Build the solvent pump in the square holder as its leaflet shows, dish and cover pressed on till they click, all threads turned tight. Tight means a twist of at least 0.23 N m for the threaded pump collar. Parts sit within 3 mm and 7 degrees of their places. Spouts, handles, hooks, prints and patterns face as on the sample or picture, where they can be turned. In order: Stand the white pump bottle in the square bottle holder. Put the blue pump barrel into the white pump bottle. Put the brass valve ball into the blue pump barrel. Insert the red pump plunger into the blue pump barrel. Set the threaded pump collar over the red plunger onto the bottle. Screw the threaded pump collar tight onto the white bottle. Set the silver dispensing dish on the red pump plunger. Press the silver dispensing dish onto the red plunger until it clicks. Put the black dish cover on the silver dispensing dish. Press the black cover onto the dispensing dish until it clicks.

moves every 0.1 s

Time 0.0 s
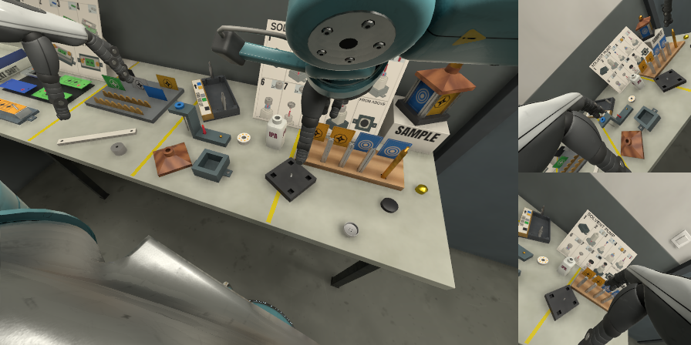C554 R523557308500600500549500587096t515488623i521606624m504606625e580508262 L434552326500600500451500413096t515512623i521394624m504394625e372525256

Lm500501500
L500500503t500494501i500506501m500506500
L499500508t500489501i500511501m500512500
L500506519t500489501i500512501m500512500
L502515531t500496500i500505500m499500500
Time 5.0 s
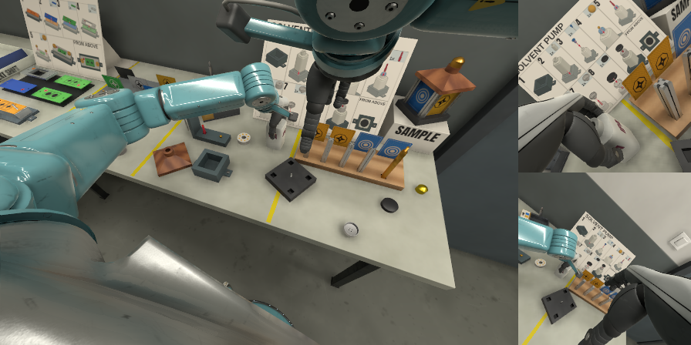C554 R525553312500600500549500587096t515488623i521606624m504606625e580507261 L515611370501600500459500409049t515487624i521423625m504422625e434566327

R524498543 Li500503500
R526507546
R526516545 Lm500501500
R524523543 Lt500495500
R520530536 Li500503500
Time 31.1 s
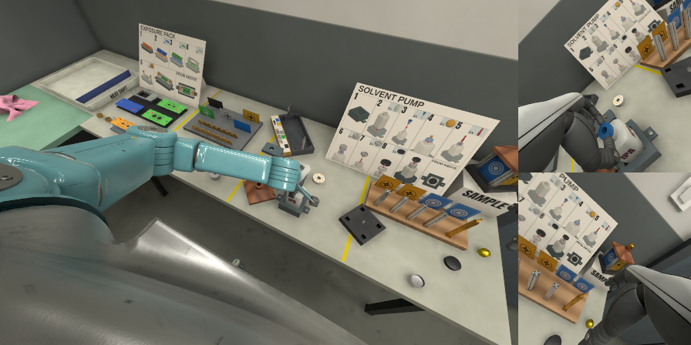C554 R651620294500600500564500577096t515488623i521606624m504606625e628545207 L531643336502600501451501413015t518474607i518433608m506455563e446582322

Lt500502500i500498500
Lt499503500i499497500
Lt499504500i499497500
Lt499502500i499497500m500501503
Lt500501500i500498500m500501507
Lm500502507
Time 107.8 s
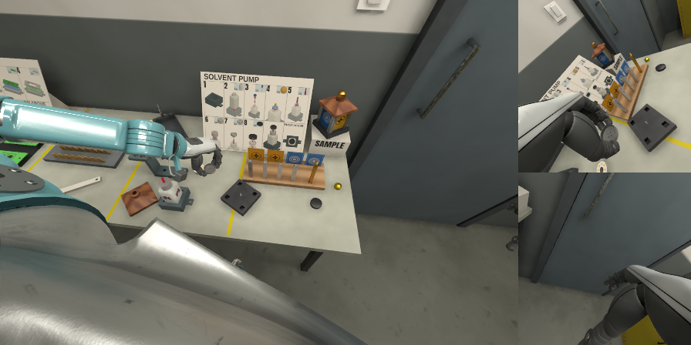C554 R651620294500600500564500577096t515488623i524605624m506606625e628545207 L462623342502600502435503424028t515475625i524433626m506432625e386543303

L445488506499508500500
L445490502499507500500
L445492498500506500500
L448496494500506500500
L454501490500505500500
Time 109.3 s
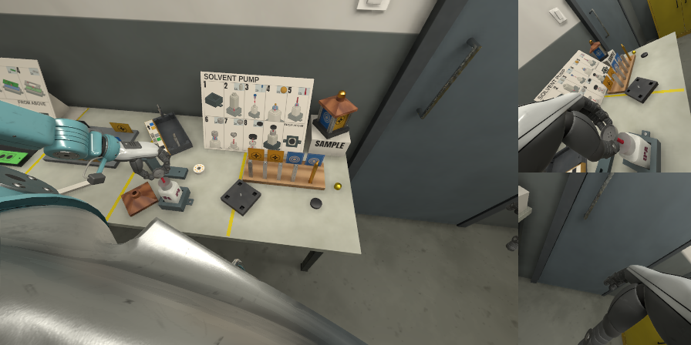C554 R651620293500600500564500577096t515488623i524605624m506606625e628544207 L426627340503600500425502434028t515475625i524433626m506432625e383520293

L500508500
L500505499
L500504500
L500504500
hold
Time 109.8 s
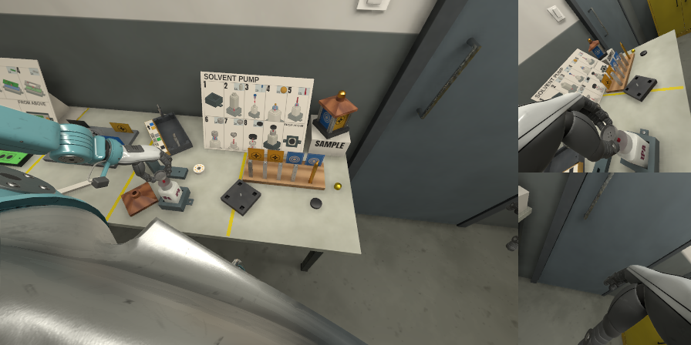C554 R651620294500600500564500577096t515488623i524605624m506606625e628544207 L426630340503600500425502434028t515475625i524433626m506431625e382523293

L500501500
hold
hold
L500501501i499508498
L500503500t501489497i499506498m500505498
Lt500496499i500502499m500502499
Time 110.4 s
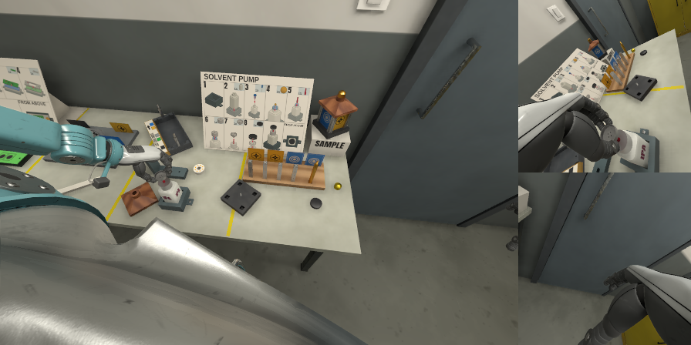C554 R651620294500600500564500577096t515488623i524605624m506606625e628544207 L426630340503600500425502434028t515475625i524433626m506432625e382524293

Lt500501500i500499500m500499500
L500500500t500501500i500498500m500498500
Lt500502500i500498500m500498500
Lt500502500i500497500m500497500
Lt500503500
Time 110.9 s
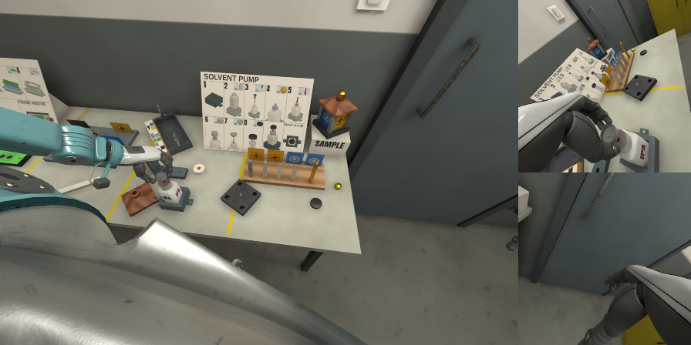C554 R651620294500600500564500577096t515488623i524605624m506606625e628544207 L426631340503600500425502434033t515477625i525430626m506429625e382524293

Lt500501500i500497500m500499500
Li499499500
Lm500501500
L500499500
L500496500t500499500
L501493500t500497500i500504500m500503500
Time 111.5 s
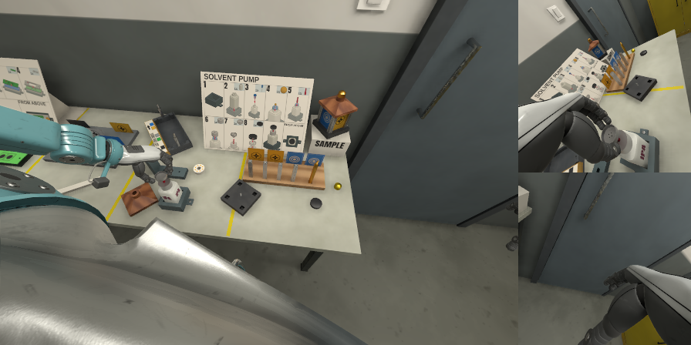C554 R651620294500600500564500577096t515488623i524605624m506606625e628544207 L426629340503600500425502434035t515478625i524428626m506428625e382523293

L501488500501499500500t500494500i500506500m500505500
L501485500501499501500i500506500m500505500
L501486500t500495500i500506500m500505500
L500490500t500495500i500506500m500505500
Lt500495500i500506500m500505500
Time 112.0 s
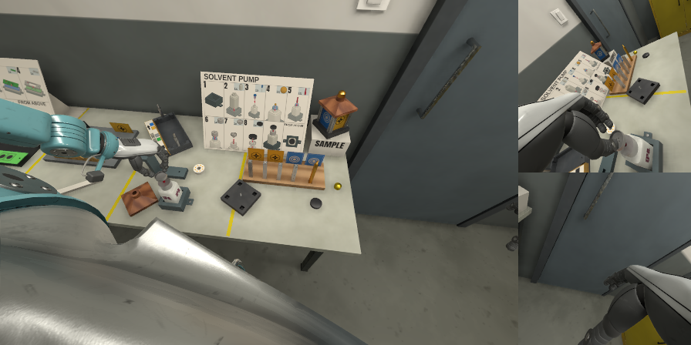C554 R651620294500600500564500577096t515488623i524605624m506606625e628544207 L427623340502600501426502433019t515471625i524437626m506436625e382518291

Lt500496500i500507500m500505500
Lt500495500i500506500m500505500
Lt500495500i500507500m500505500
Lt500495500i500507500m500505500
Lt500495500m500506500
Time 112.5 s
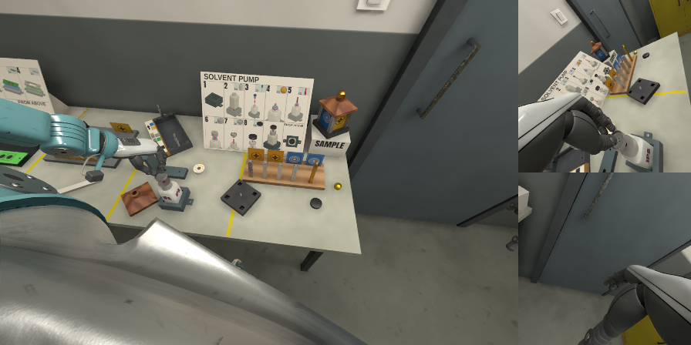C554 R651620294500600500564500577096t515488623i524605624m506606625e628544207 L427623340502600501426502433004t516464625i524446627m506443626e383517291

Lt500495500i500504499m500506500
Lt499495500m500505500
Lm500501499
L500505501501500500500t500495498i499502499m500502498
L500511501t501490496i498505498m499505497
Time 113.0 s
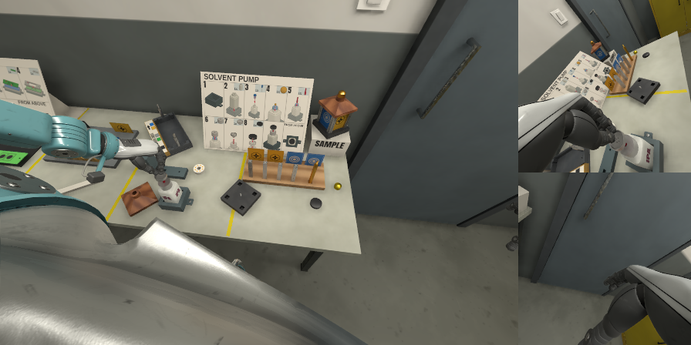C554 R651620294500600500564500577096t515488623i524605624m506606625e628544207 L427625340502600502426503433000t515459624i524449625m507448625e382519291

L500512501t502485494i498508497m499508497
L501511501t501493498i499504499m500504499
L500508501t501499499i500502499m500501500
L500507500
L498510499
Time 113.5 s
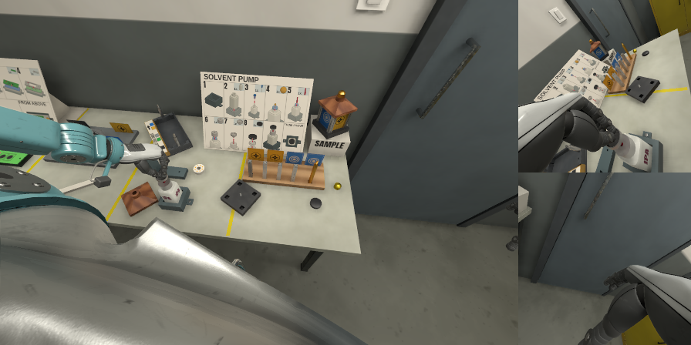C554 R651620294500600500564500577096t515488623i524605624m506606625e628545207 L427629341503600502426504433000t515459624i524451625m506450624e381524292

L496512499i499501500
L495514498
L496514499t500495499i499501500
Lt501490497i499505498m500503498
L497514500t501487496i498507497m500505498
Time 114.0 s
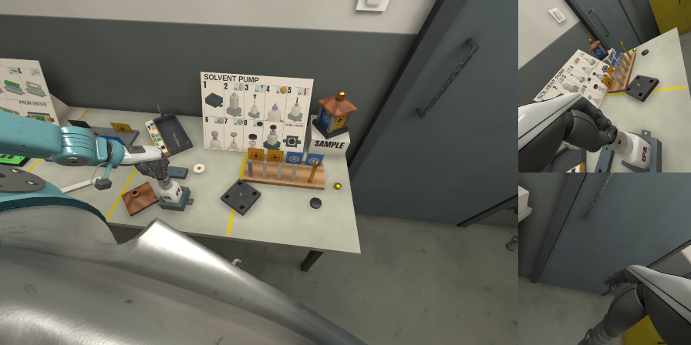C554 R651620294500600500564500577096t515488623i524605624m506606625e628545208 L427630341502600503426504433000t515457623i523451625m506450624e380526292

hold
Li498507497
hold
L497509502m499505498
L498504502
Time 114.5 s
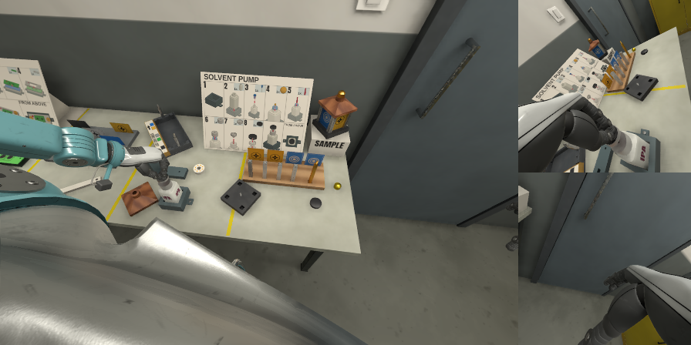C554 R651620294500600500564500577096t515488623i524605624m506606625e628545208 L427630340502600502426503433000t515456623i523451625m506451624e380526292

L499499502
L500493502
L500488502
L501483501t501489496i498506498m500504498
L501484500t502488495i498507497m500505497
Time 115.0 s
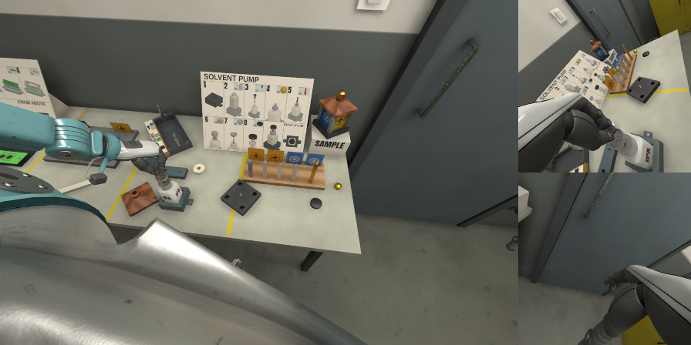C554 R651620294500600500564500577096t515488623i524605624m506606625e628544207 L427625340502600502426503433000t515456623i523450625m506451624e382520291

L500491500
Lm499505497
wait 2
Lt501492497i499505498m500503498
Lt500501500i500501500m500499501
hold
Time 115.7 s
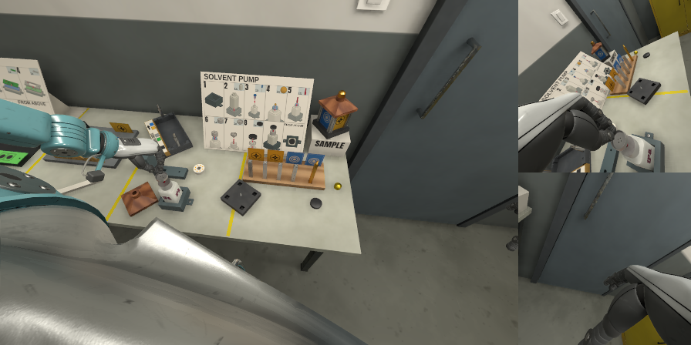C554 R651620294500600500564500577096t515488623i524605624m506606625e628544207 L427623340502600502426503433000t516457623i524450625m506450624e382518291

L499500501
hold
Lt500498499
hold
hold
L504497499t500503500i500496500m500496500
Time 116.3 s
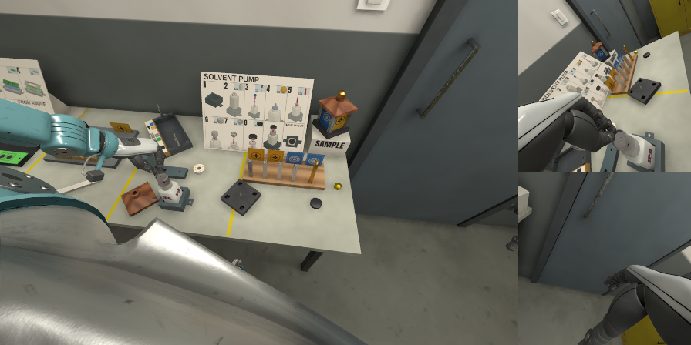C554 R651620294500600500564500577096t515488623i524605624m506606625e628544207 L427623340502600502426503433000t515458623i524450626m506450625e382518291

L509493499t500515502i501484502m501484501
L522492500t500526502i501474501m501473502
L538495499t500526501i500477500m500473500
L550499498i499483498
L555503498i499490499
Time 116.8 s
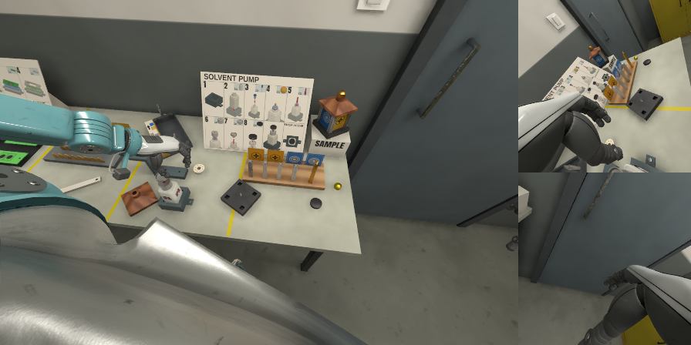C554 R651620294500600500564500577096t515488623i524605624m506606625e628544207 L444621340502600502426503433050t515486625i524423626m506420625e381524291

L556505499
L556507499
L556508499
L556510498
L555511498
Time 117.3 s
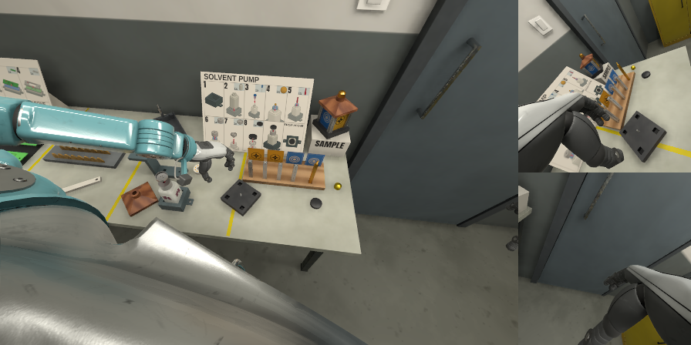C554 R651620294500600500564500577096t515488623i524605624m506606625e628544207 L475625338502600502426502433054t515488625i524419626m506418625e388547305

L554512499e535539530
L554513499e540538527
L555513499e544538523
L554515498500499500500e547536519
L554515498
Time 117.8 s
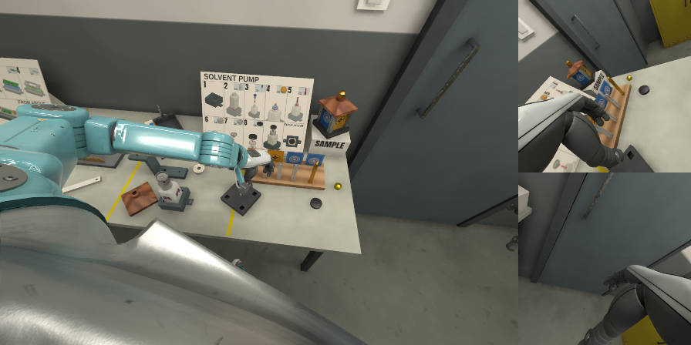C554 R651620293500600500564500577096t515488623i524605624m506606625e628544207 L504633338502600502427502432054t515488625i524419626m506418625e411567319

L554517498
L553518498
L552519498
L552520498
L551523498e552517496
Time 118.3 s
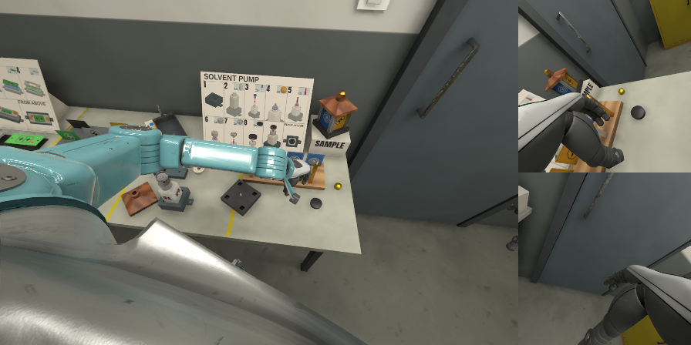C554 R651620294500600500564500577096t515488623i524605624m506606625e628544207 L532643337501600501427502432054t515488625i524419626m506418625e438582321

L550526498e552514493
L545529499e548513489
L538532499
L526529499
L513522500
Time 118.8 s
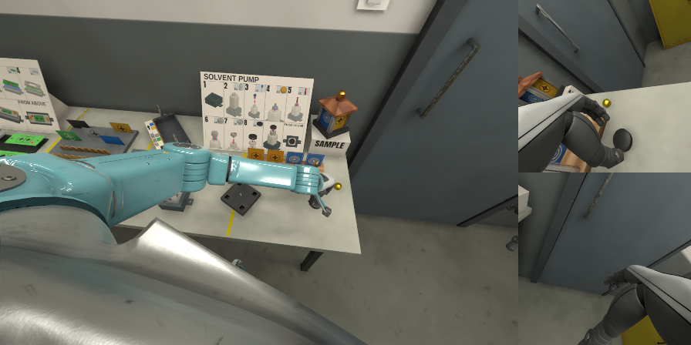C554 R651620294500600500564500577096t515488623i524605624m506606625e628544207 L552658336501600501427502432054t515488625i524419626m506418625e462588315

L503513500
L500505500
hold
L500500501500499500500
hold
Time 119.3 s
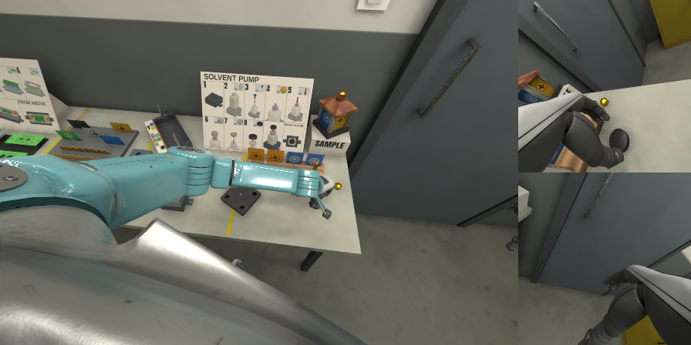C554 R651620294500600500564500577096t515488623i524605624m506606625e628544207 L552660336502600502427502432054t515488625i524419626m506418625e464589314

hold
L499505499
L499512498t500498500i500501500m500501500
L499516499t500492500i500507500m500507500
L500515500t500488500i500512500m500512500
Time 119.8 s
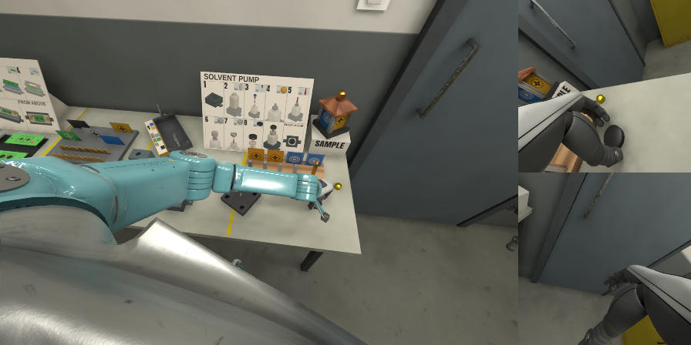C554 R651620294500600500564500577096t515488623i524605624m506606625e628544207 L552665336501600502427502432047t515484625i524422626m506422625e465591312

L499510500t500497500i500505500m500505500
Lt500495499i500503499m500502499
Lt501490498i499504499m500503499
Lt501487498i499506499m500505499
L500501500
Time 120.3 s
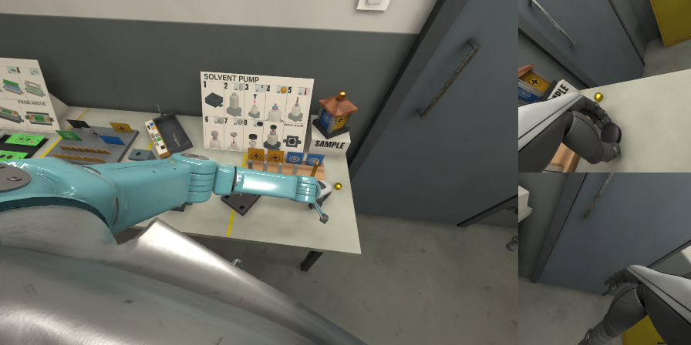C554 R651620294500600500564500577096t515488623i524605624m506606625e628545207 L552667335501600502427502432035t515477624i524428625m506427625e466592311

Li500506499m500505499
Lt501488498
Li499507499m500506499
hold
hold
L500495500
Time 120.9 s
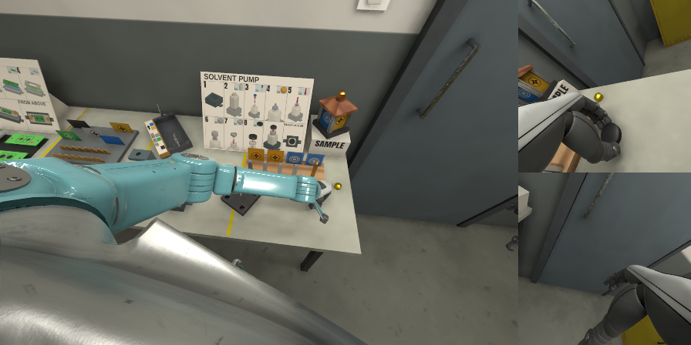C554 R651620294500600500564500577096t515488623i524605624m506606625e628544207 L552667336501600502427502432035t515478624i524428626m506428625e466592311

L499487500
L494474501e485491513
L486464501e476487518
L474461501e466486518
L465461501e458485516
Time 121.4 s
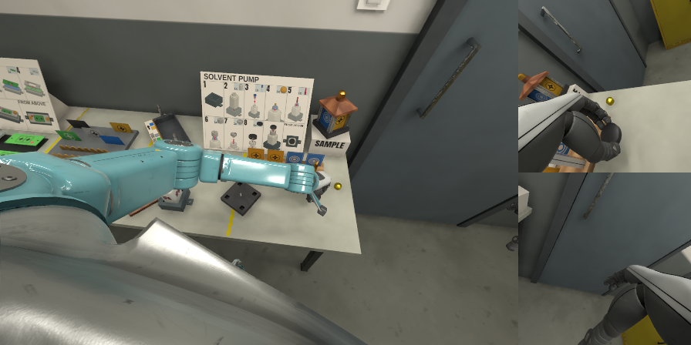C554 R651620294500600500564500577096t515488623i524605624m506606625e628544207 L546652336502600502427503432035t515477624i524428626m506428625e456587317

L458465501500500500500e454484514
L454468501e452482510
L452472501e451480506
L450475501e450478503
L449478501
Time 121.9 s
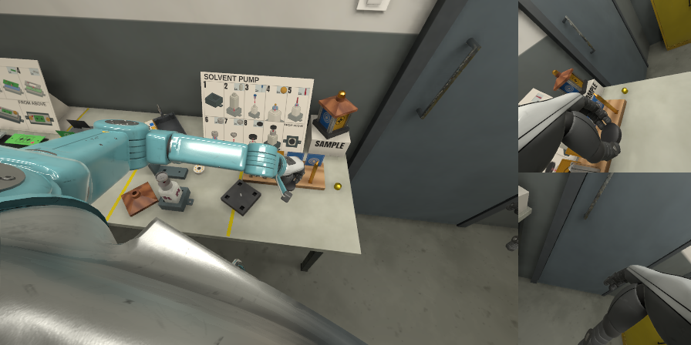C554 R651620294500600500564500577096t515488623i524605624m506606625e628545207 L522636336502600502427503432035t515477624i524428626m506428625e430577322

L448479502
L448481502
L447483501
L447484501
L447485501
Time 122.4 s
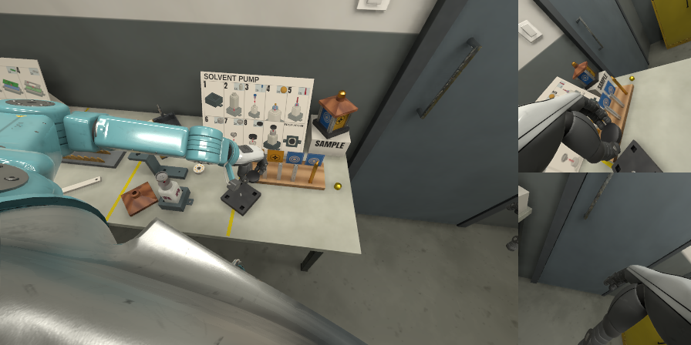C554 R651620293500600500564500577096t515488623i524605624m506606625e628544207 L493625337502600502427503432035t515477624i524428626m506428625e403562316

L447486501
L447487501
L446488502500501500500
L445490502
L445491501
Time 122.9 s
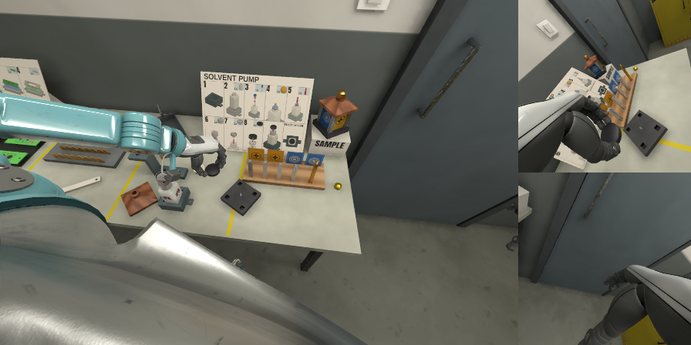C554 R651620293500600500564500577096t515488623i524605624m506606625e628544207 L465619338502600503426503432035t515477624i524428626m506428625e384538300

L445492501e486460467
L445494501499500500500e492463471
L446496502e499460480
L448500502e509459496
L454503502e514464507
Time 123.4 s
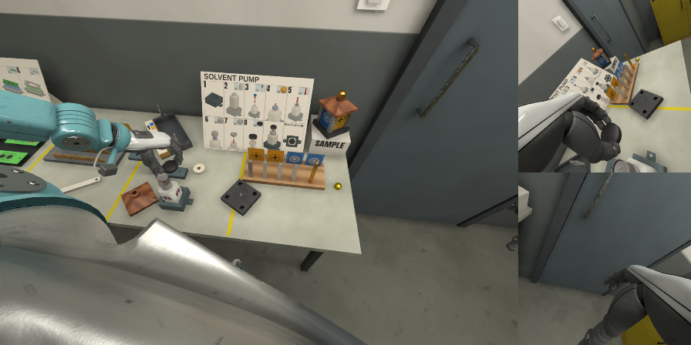C554 R651620294500600500564500577096t515488623i524605624m506606625e628544207 L435616339502600502426503432035t515477624i524428626m506428625e382516288

L468507502e510482509
L483509500e503498505
L493506500e500502502
L498502499500500501500e500501501
Lt500488498i500506499m500506498
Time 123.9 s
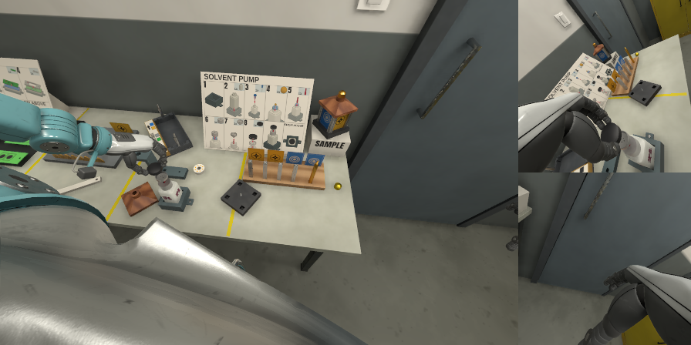C554 R651620294500600500564500577096t515488623i524605624m506606625e628545207 L426619339502600502426503433035t515477624i524428626m506428625e384512291

hold
L500501501
L501503503496500502500
L503507505491500505500
L504513506489500506500
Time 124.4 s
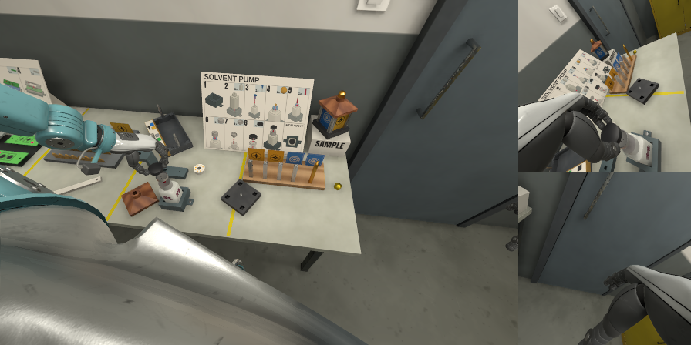C554 R651620294500600500564500577096t515488623i524605624m506606625e629545207 L426621340498600496426496433034t515478625i524428626m506428625e389510297

L505517505490500505500
L503515502494500503500
L500511500
L499507499
L499504499
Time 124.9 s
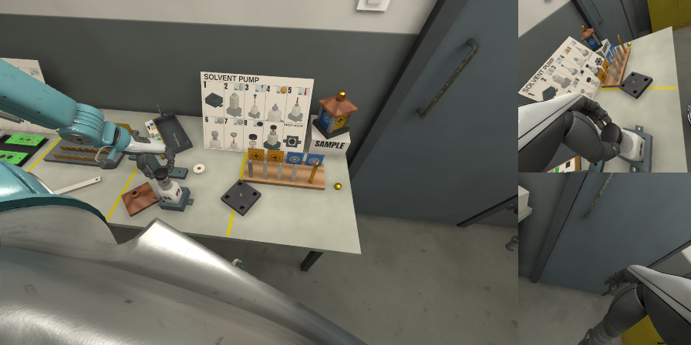C554 R651620294500600500564500577096t515488623i524605624m506606625e628545207 L427627341493599486427486433034t515478625i524428626m506428625e395512307

L500502499
L500502499
L500502498
L499501498501500500500
L498501498503499499500
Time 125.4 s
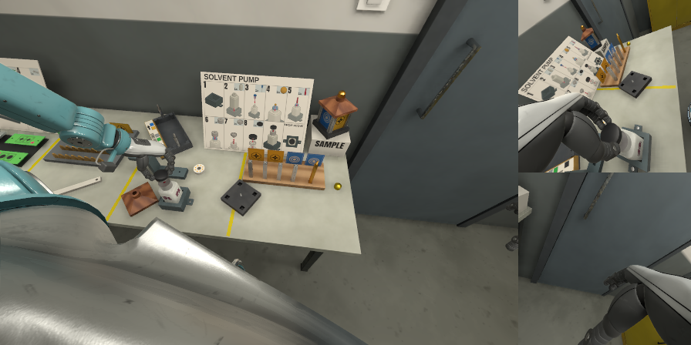C554 R651620294500600500564500577096t515488623i524605624m506606625e628545207 L427628340493599487427486433034t515478625i524428626m506428625e393514306

L498501498505500498500
L499501498506500498500
L500502499506500499500
L501503499505500499500
L501503500504501499500
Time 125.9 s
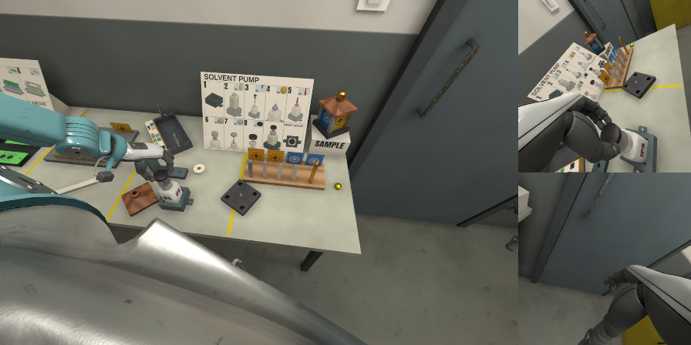C554 R651620294500600500564500577096t515488623i524605624m506606625e628545207 L427629340496600497427495432034t515478625i524429626m506428625e384521295

hold
hold
hold
L499498500500499499500
L499493500
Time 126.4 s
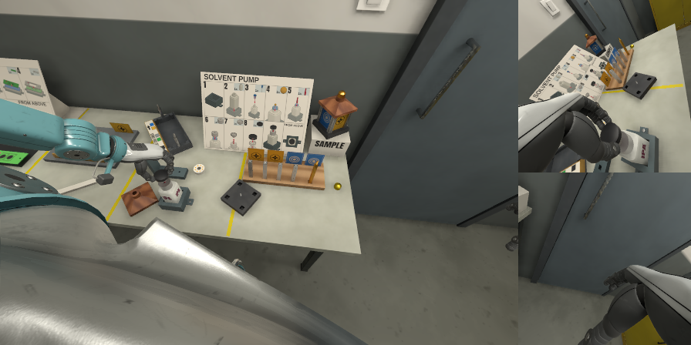C554 R651620294500600500564500577096t515488623i524605624m506606625e628545207 L427628340497600499426497432034t515478625i524429626m506428625e382522294

L498487500501500496500t502488497
L497481499501500494500
L496481499501500494500
L497486499501500495500
L498493500
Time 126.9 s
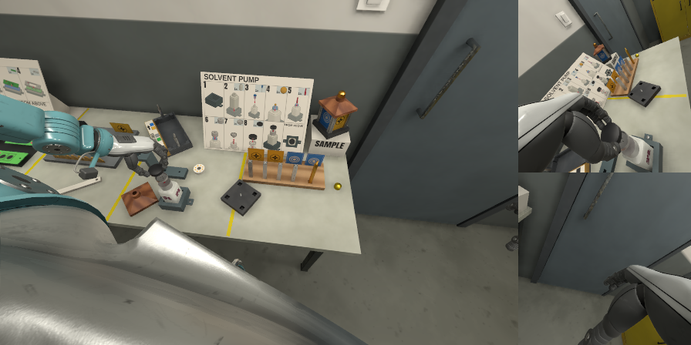C554 R651620294500600500564500577096t515488623i524605624m506606625e628545207 L426620339505600500426504432034t516478624i524428626m506428625e384513292

hold
hold
hold
L502503502496500504500
L503507503493500507500
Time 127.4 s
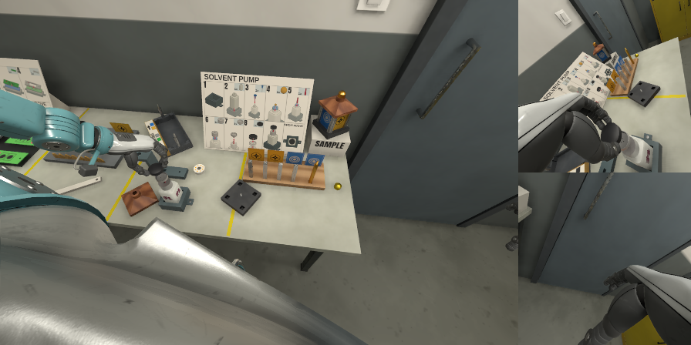C554 R651620294500600500564500577096t515488623i524605624m506606625e629545207 L426621340502600497426500432034t516478624i524428626m506428625e386512294

L504512503492500508500
L504515503493500507500
L503514501496500505500
L501510500
L500506500
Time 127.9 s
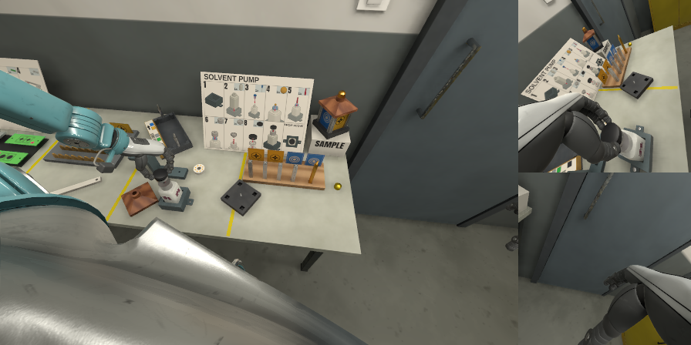C554 R651620294500600500564500577096t515488623i524605624m506606625e628545207 L427627340493599489427488433034t516478624i524428626m506428625e391514303

L499503500
L500502500
L500502499
L499502498
L499501498501500499500
